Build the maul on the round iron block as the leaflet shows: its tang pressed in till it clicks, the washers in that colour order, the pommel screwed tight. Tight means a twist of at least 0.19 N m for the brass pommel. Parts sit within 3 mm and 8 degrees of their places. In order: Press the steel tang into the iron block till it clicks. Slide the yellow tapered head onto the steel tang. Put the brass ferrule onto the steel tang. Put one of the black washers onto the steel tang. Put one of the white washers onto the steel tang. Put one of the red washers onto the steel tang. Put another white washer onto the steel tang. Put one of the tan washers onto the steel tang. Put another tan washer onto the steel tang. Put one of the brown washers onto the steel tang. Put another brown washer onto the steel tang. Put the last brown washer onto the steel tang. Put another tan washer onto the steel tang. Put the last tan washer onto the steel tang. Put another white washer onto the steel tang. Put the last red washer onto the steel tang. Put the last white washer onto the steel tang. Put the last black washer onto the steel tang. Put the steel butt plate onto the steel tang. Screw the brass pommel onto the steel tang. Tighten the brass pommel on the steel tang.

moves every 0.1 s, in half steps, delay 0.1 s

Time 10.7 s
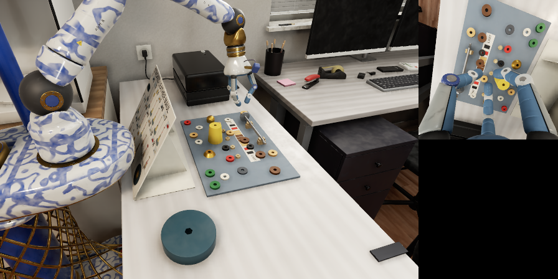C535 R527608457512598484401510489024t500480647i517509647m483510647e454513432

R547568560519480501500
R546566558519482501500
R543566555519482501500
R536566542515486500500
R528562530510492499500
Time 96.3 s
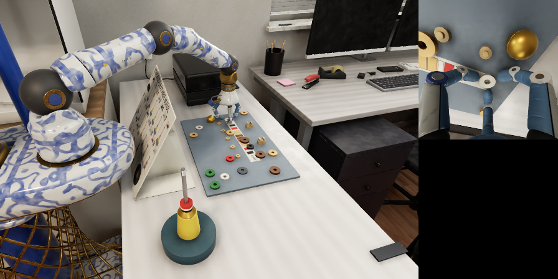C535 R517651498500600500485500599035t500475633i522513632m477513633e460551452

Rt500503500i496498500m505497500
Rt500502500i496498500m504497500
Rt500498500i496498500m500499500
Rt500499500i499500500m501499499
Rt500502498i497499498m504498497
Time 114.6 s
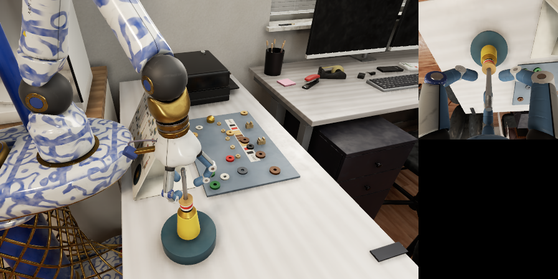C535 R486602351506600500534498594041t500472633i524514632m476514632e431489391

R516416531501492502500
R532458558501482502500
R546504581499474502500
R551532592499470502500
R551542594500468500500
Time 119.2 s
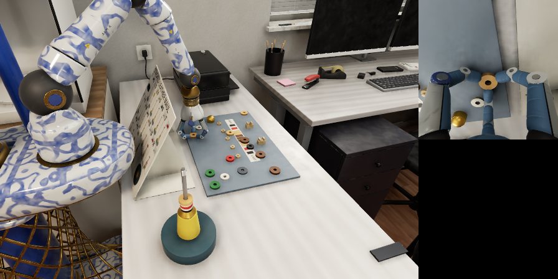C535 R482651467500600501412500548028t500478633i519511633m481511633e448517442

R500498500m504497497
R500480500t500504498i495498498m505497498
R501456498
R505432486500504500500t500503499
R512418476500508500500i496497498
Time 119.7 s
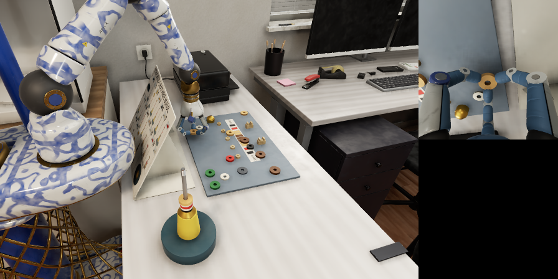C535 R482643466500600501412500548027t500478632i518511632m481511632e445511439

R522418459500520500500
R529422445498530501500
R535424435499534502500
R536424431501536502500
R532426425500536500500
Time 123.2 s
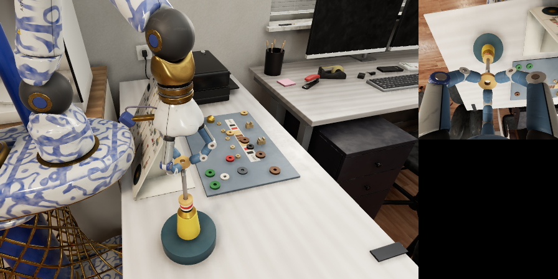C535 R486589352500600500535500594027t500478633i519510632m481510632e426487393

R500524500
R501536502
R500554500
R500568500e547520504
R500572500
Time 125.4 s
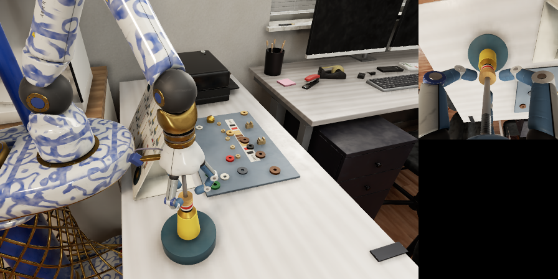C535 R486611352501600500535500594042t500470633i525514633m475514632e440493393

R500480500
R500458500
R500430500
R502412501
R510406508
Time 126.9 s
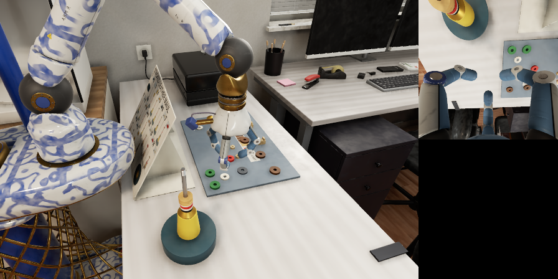C535 R513606377499600500529500596044t500470633i526515632m474515632e448498404

R568558563499496498500
R566560561501494498500
R568560561
R568558561501496498500
R568558561499496498500
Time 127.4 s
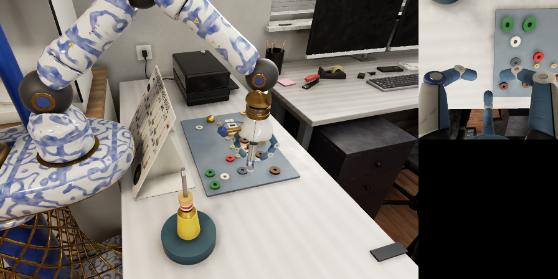C535 R532623395499600500525500597044t500470633i526515632m474515632e465516412

R568560561499494498500e544576528
R568560561e542582526
R565558560501496498500
R560552555501496498500
R548540541
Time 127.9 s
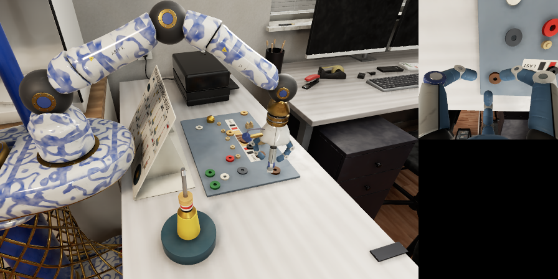C535 R547637409499600500521501598044t500470633i526515632m474515632e475533416

R532528529501498498500
R516514514
hold
R502500501
hold
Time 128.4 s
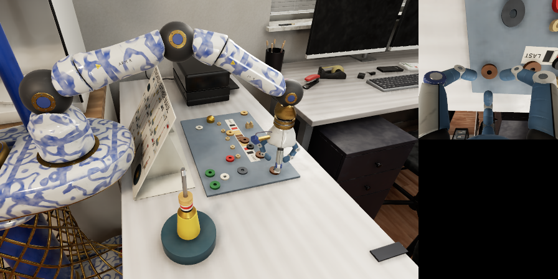C535 R553642414499600500520500598044t500470633i526515632m474515632e479545417

hold
R500514500
R499528502499498498500
R499532502
R499530502
R498526501
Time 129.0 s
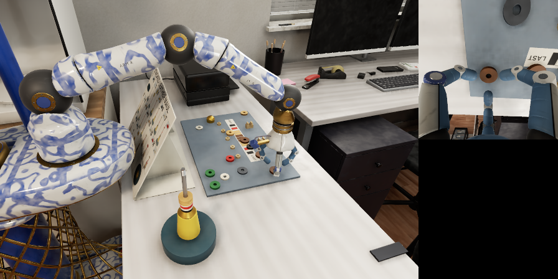C535 R553648415500600500519500598044t500470633i526515632m474515632e480548417

R500522500
R500512500
R500504500
hold
hold
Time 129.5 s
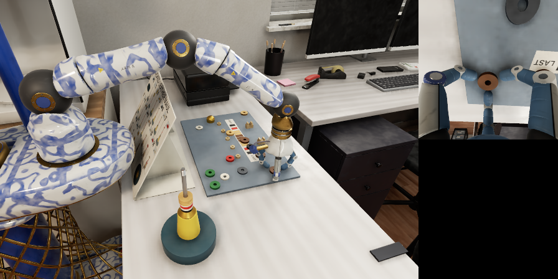C535 R553651415500600500519500598044t500470633i526515632m474515632e480550417

Rt500506500i496498501m504498500
hold
Rt500505500m504498500
Rt500503500i496498500m504498500
Rt500503500i496498500m504498500
Ri496497500m500499500
Rt500500499i498499499m502498499
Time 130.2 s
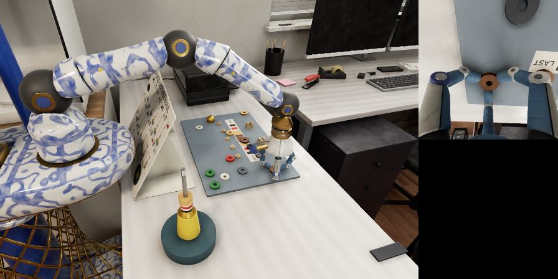C535 R553651415500600500519500598032t500477633i521512633m479512633e480550417

Rt500501498i496498497m505497497
R499490498
R499468498t500503498i495497498m506497497
R492444494m505498498
R482424486t500503499
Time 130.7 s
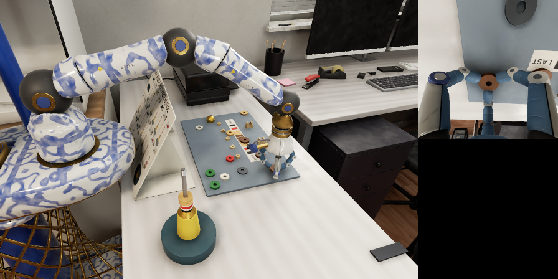C535 R553649415500600500519500598030t500477632i520511632m480511632e480547417

R468416471500502500500e469418502
R451420455500506500500e462412497
R440428445501508502500
R435430442501508502500
R435432442499508502500
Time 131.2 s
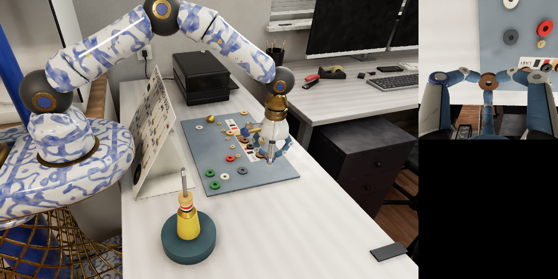C535 R543629406501600500522499597030t500477632i520511632m480511632e471526416

R435432440499506502500
R435432440499506502500
R435432440501506502500
R437434440501508504500
R437434440499508504500e447452481
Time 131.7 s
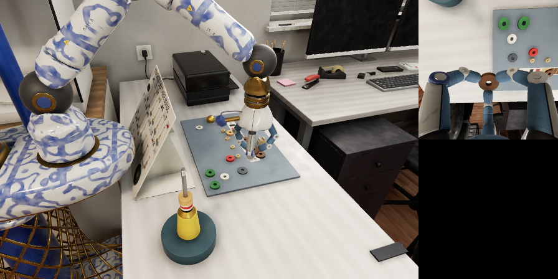C535 R525609389502600501529499596030t500477632i520511632m480511632e454504408

R437434440499506502500e444454482
R435432442501506502500e441456478
R434434439501508502500
R434438439499510502500
R431444435499508502500
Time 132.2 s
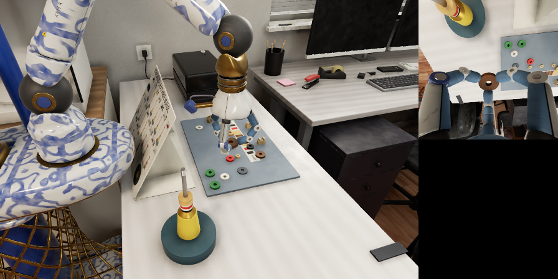C535 R510593375502600501535499594030t500477632i520511632m480511632e441494403

R429454432
R428466430
R429478432
R437486442
R453494456
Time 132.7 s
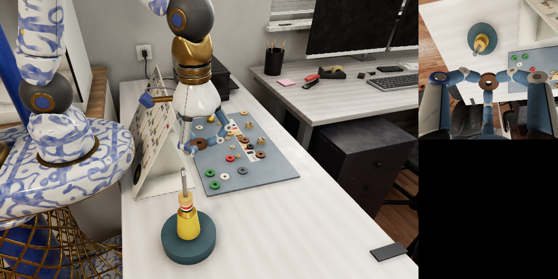C535 R492583358501600500538499593030t500477632i520511632m480511632e426487395

R473500474
R489500488
hold
hold
hold
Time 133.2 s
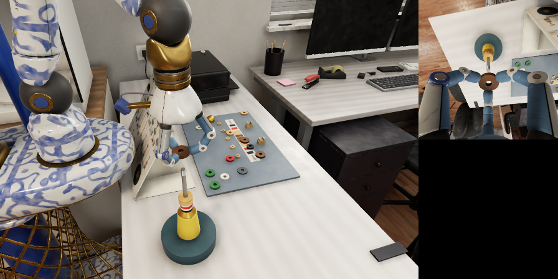C535 R485582352501600500538500593030t500477632i520511632m480511632e422486393

R500520500
R502538499
R502544499
R502538499
R500530500
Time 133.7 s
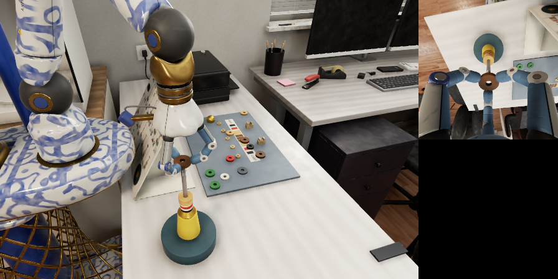C535 R485589351500600500538500593030t500477632i520511632m480511632e426487393

R500526500
R500538500
R500554500m505497497
R500568500
R500572500
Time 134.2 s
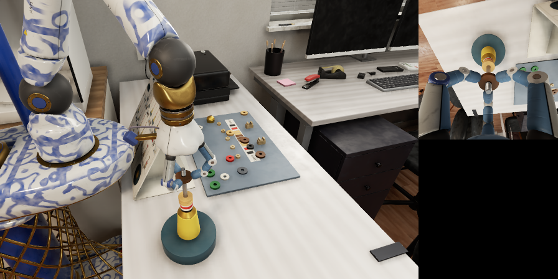C535 R485602351500600500538500593030t500477632i520511632m480511632e435490393

R500556500e540520502
R498536501
R499516502
hold
R500500500
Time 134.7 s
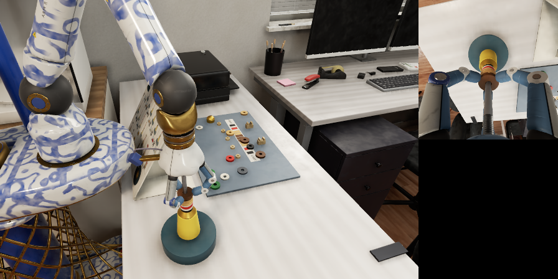C535 R485611351500600500538500592030t500477632i520511632m480511632e441494393

hold
Rt500502500i496498498m504498499
Rt500501500i499499500m501499500
Rt500499500i501500500m499500500
Rt500499499i501501500m499501499
Rt500498499i502501499m499501499
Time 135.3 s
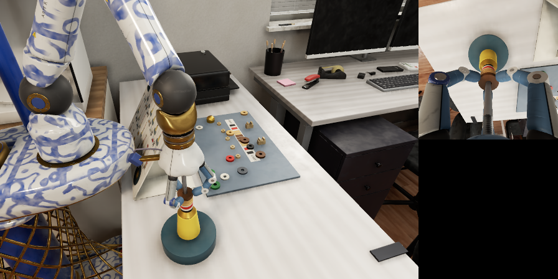C535 R485611351501600500538500593032t500476633i521511633m479511633e441493393

Rt500498500i502501500m498501500
Rt500495500i504503500m496503500
hold
hold
hold
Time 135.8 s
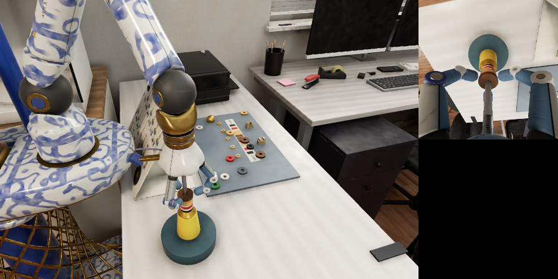C535 R485611351501600500538500593042t500471632i525514633m475514632e441493393

R500496500
R500478500
R500454500
R499424498
R501404502
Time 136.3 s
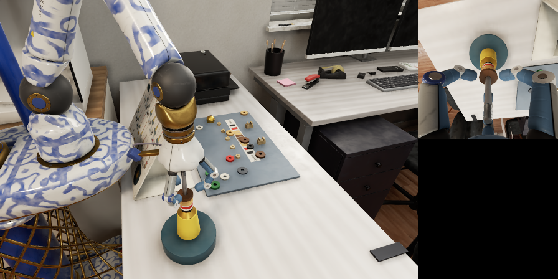C535 R485605351501600500538500593043t500470632i526515633m474515632e434490394

R510404516
R526422535501498502500
R542474557501492502500
R553524575501486502500
R559552582500486500500
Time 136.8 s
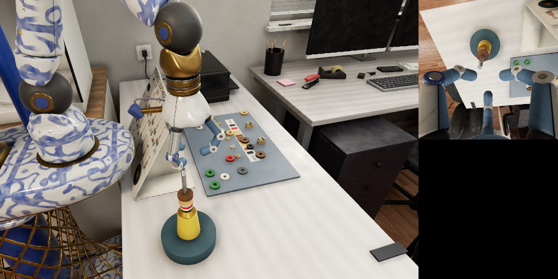C535 R492588360500600500534500594043t500470632i526515633m474515632e429488397

R559558582500488500500
R557558582502488499500e558528539
R559558582502488499500
R559558582501488498500
R559558582499488498500
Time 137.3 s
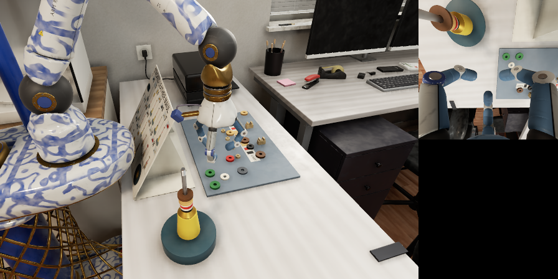C535 R505602380499600500524500597043t500470632i526515633m474515632e441494405

R557558582499488498500
R559558582501488498500
R559558582501488498500
R557558582501488498500
R557558582501488498500e546562542
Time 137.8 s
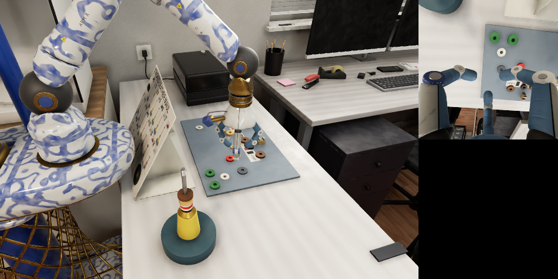C535 R520617401499600499514501599043t500470632i526515633m474515632e455506414

R559558582501486498500
R559558582501488498500
R559558582501488498500
R556558579499488498500
R552554573499490498500
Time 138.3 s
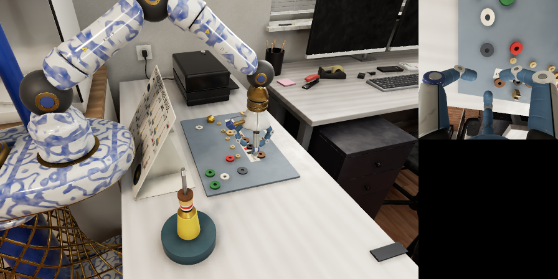C535 R535632422499600500503500600043t500470632i526515633m474515632e467524424

R542542557501492498500
R529528540501494498500
R516514521
hold
R500502500502500499500
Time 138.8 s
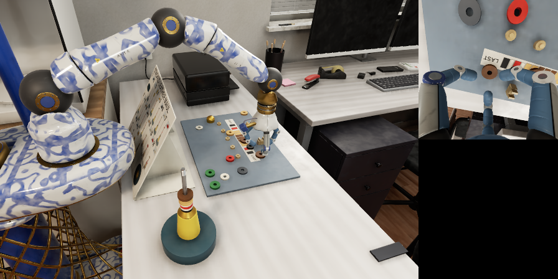C535 R544642436500600499496501600043t500470632i526515633m474515632e473539428

hold
R500502500
R500512500
R501526502502500499500
R501532502
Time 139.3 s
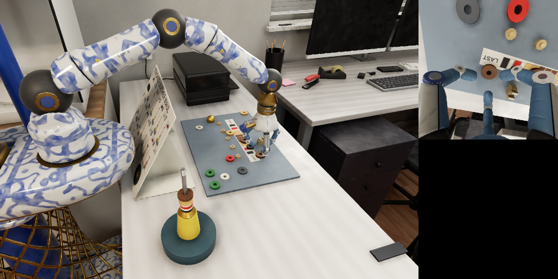C535 R544643436500600500496500600043t500470632i526515633m474515632e473540428

R498530501
R498526501
R500520500
R500512500
hold
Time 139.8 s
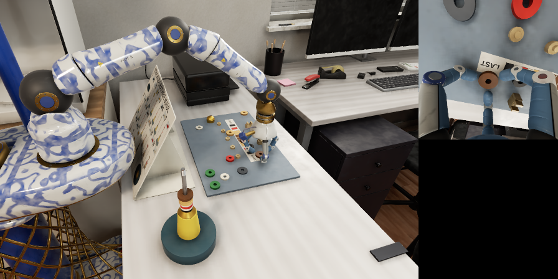C535 R544651436500600501496499600043t500470632i526515633m474515632e475544428

hold
R500500500
Ri498499500m502499500
Rt500502500i496498500m504498500
hold
Rt500505500i496498500m504498500
Rt500505500i496498500m504498500
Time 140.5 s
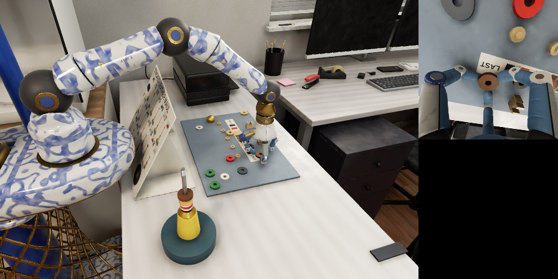C535 R544651436500600501496499600037t500472632i522513632m477513632e475544428

Ri496498500m504498500
Rt500499500i499499500m501499500
Rt500500499i498499499m502499499
R500496500t500502498i496498497m504498497
R500478500
R497454497t500504499i495497498m504498498
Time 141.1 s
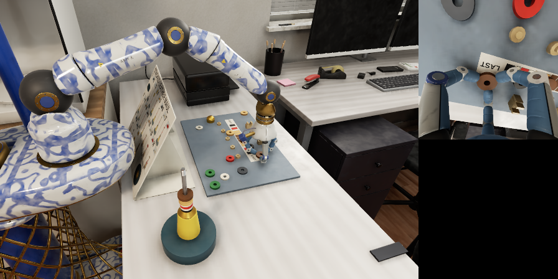C535 R544651436500600501496499600031t500475632i519511632m480511632e475543428

R487428483i496498499e477442500
R474414465500504500500
R461416446500510500500m504497499
R451426430501514502500i496497498
R444432421499514502500
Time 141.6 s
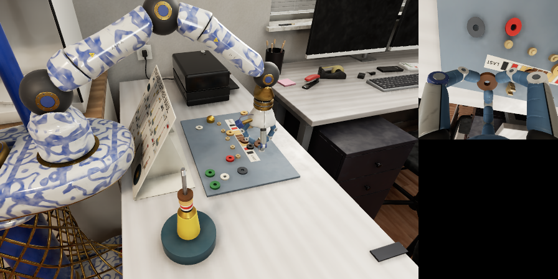C535 R539634429501600501499499600030t500476632i519511632m480512632e468528426

R444434420499514502500
R444434421499514502500
R446434419499514502500
R444436420499514502500e451444471
R444436421499514502500
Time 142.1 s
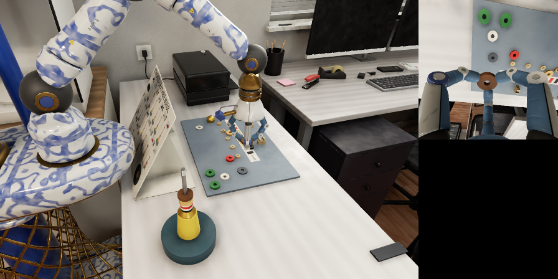C535 R524614407501600501513499599030t500476632i519511632m480511632e454505415

R444434421501514502500
R446434419501516502500
R446434419499516502500
R446436421499514502500
R444436421499516502500
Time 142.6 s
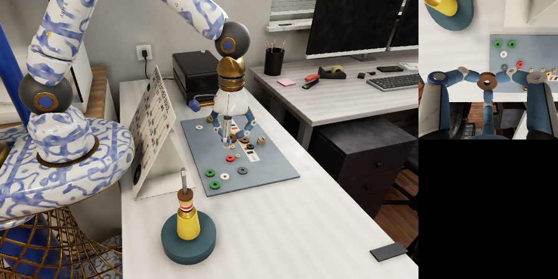C535 R511599388501600501525499597030t500476632i519511632m481511632e442495407

R443440418499518502500
R440448414499514502500
R439458410499508502500
R439470410
R443480416
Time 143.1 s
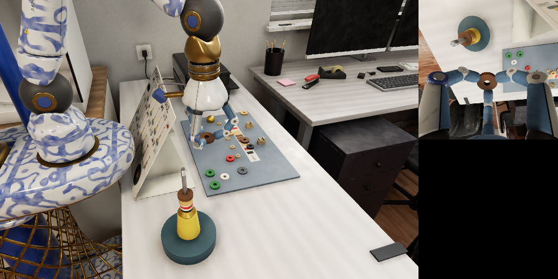C535 R496584367501600500536499593030t500476632i519511632m481511632e428488398

R453490432
R469496452
R485500475
hold
hold
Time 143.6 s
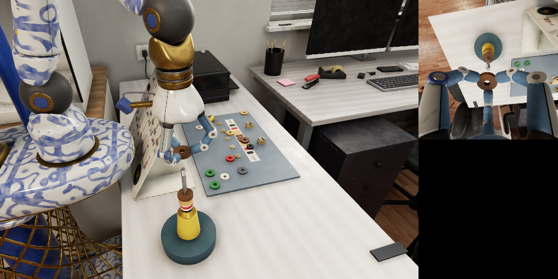C535 R486582351500600500537500593030t500476632i519511632m481511632e423486393

hold
R501518502m504496497
R499538504
R499544504
R499540502e523508509
